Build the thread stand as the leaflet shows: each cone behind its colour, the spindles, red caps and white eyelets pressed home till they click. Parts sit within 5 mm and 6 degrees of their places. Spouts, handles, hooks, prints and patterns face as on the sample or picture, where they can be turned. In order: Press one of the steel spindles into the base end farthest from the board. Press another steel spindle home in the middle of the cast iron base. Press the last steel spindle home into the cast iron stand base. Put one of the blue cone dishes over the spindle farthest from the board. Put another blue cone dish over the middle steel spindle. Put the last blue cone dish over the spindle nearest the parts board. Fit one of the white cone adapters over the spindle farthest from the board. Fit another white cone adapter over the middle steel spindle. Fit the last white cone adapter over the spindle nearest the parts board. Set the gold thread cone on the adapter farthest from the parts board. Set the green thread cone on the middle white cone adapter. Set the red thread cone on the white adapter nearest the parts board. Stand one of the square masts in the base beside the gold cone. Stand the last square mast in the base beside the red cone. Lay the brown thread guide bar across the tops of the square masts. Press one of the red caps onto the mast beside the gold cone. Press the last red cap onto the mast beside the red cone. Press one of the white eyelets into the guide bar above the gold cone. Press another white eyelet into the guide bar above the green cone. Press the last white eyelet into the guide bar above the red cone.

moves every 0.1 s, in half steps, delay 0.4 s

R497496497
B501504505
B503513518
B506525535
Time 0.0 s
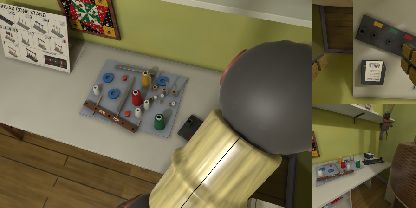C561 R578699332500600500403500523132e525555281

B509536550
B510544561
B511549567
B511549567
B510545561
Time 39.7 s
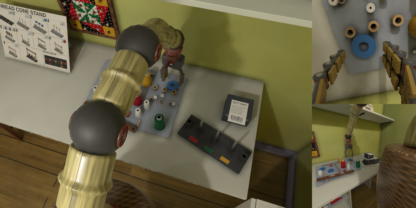C561 R508759428500600500413500549072e483618354

R499538498
R500540500
R499530498
R497518495
R499504498
hold
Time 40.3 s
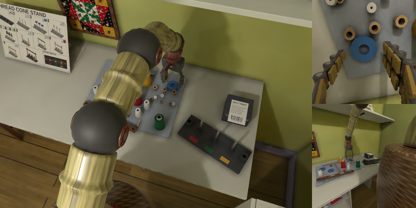C561 R508763427500600500413500549072e483622355

hold
hold
R499496498500500500460
R499496498500500500460
R499496498500500500460
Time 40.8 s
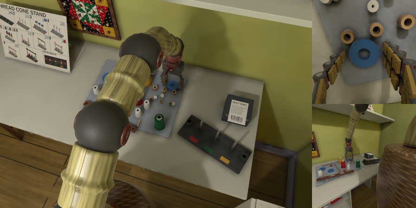C561 R508770428500600500413500549072e483627356

hold
R497494497500500500460
R497494497500500500460
R499496498500498500490
R499496498500498500490
R499492498502500501490
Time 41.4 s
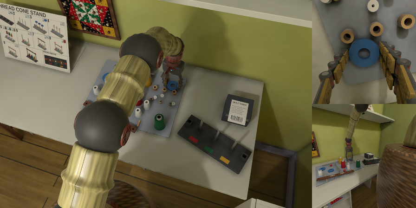C561 R508770428500600499413500549057e483627356

R499476498
R502458494501502498500
R515434485501504498500
R529424471500508500500
R552432455499516502500
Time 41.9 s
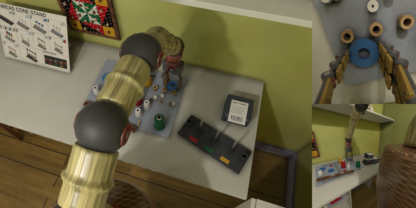C561 R508769428499600500412499548055e483626356

R569452439498522501500
R578464431498524499500
R578466429498526499500
R574466423498526499500
R569466420498524499500
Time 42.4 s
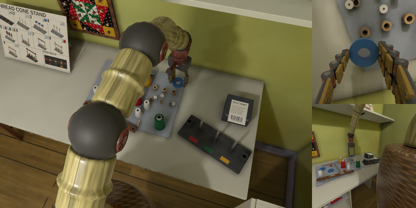C561 R517754420500600501417499556055e486612350

R565468417499524498500
R565468417501526498500
R560468413500526500500
R557470408498524499500
R553470407498524499500
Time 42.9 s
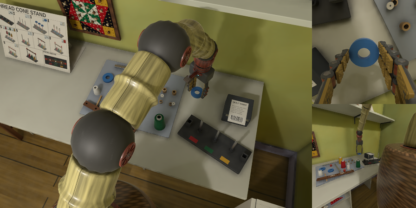C561 R537746401500600500432499573055e498602339

R550470406498526499500
R544470402498526499500
R541472399498524499500
R539470401498524499500
R537472400498524499500
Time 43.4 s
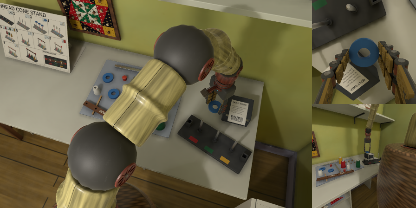C561 R553738377500600501451499587055e506591325

R536482402498524499500
R531492411498524499500
R521510440498522499500
R511522470498516499500
R503518490
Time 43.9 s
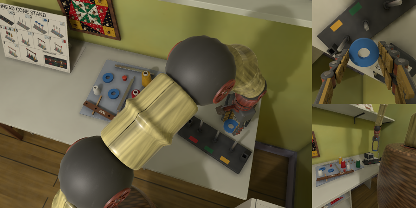C561 R564732351500600501473500596055e512582309

hold
hold
hold
hold
R499498498
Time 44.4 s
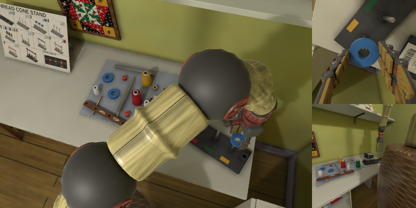C561 R569735340500600499486501599055e516582303

hold
R498500499
hold
hold
hold
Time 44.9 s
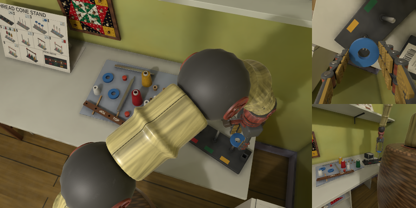C561 R568735340500600499486501599055e516582303

R499506498504500501500
R499516498
R499518498
R501514498502500499500
R499518498
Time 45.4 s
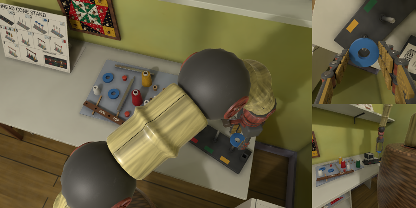C561 R568736340500600500486500599055e516583303

R497528497
R498548499
R500566500
R499576498
R499570498
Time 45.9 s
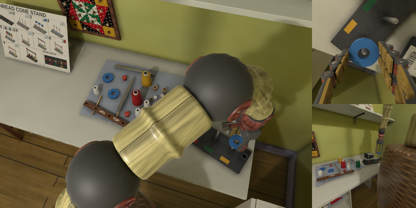C561 R568742340500600502486498599055e518586304

R497554497
R497536497
R497526497
R499522498
R501514498
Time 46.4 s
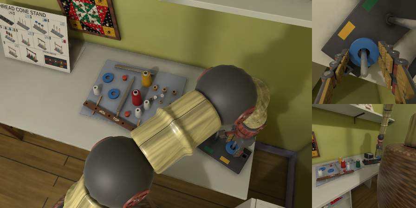C561 R569760340499600501486498599055e524599308

R499508498
R499502498
hold
hold
R499498498500500500517
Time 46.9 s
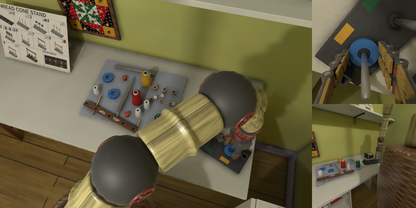C561 R569767340500600502486498599055e527606310

hold
hold
hold
hold
hold
hold
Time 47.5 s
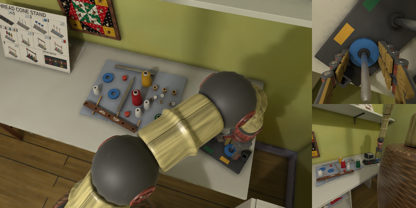C561 R569768340500600501486499599055e527606310

hold
R498484499
R498466499
R499442498
R497424497
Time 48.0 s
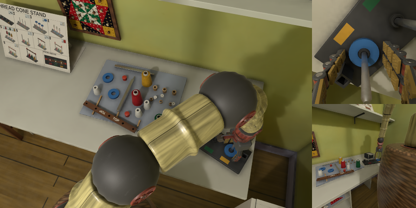C561 R569768340500600502486498599073e527606310

R499410498
R499408498
R495408496
R487410496
R461430497
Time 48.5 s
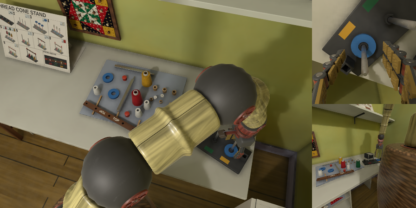C561 R568755340500600502486498599073e524598308

R424466497499496502500
R397494504498494501500
R390504514498494499500
R393506526500494500500
R397508533499494502500
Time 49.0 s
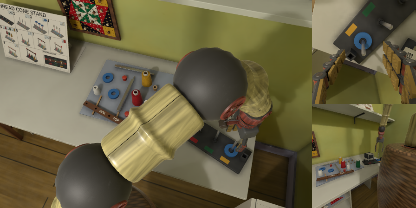C561 R563734340500600502486498599073e514581302

R401506541499494502500
R403506547501494502500
R404506552502494501500
R405506556502494501500
R406506559501494502500
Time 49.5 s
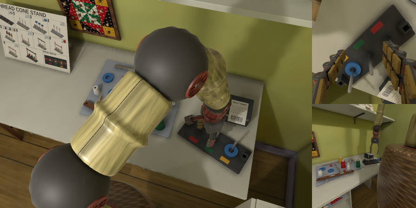C561 R535736346501600501480500598073e500575308

R410506562501494502500
R412506562501494502500
R412506562501494502500
R412506562502496501500
R411504564502496501500
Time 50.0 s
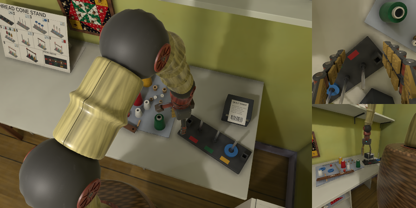C561 R510739361501600501475500597073e487576318

R410504562499494502500
R409504564501494502500
R410506562501494502500
R412506562502494501500
R412506562502494501500
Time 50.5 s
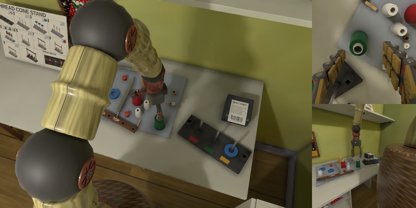C561 R489741377501600500471500596073e473579328

R412506562501494502500
R412504562501494502500
R412504562501494502500
R412506562502494501500
R414508563500494500500
